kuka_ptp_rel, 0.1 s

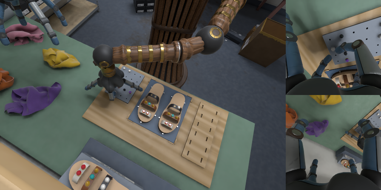R joints 93 92 -68 110 95 -95 -43, 555 -608 350, 28 1 -96, 47 87 14, 195, tips 0 -110 179, 109 0 179, 0 109 179, -109 0 179. L joints -19 78 -83 58 76 -89 84, 623 -335 55, 0 0 -100, -99 -13 0, 22, tips 0 21 163, 146 0 158, 0 -21 163, -146 0 158. Torso joints 266. Camera 945 -174 743, -42 0 -91, -13 99 6

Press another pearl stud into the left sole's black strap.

L: PTP_REL {A1 -0.24, A2 -0.33, A3 -0.04, A4 -0.54, A5 -0.24, A6 0.34, A7 -0.27}
L: GRIP(21.9)
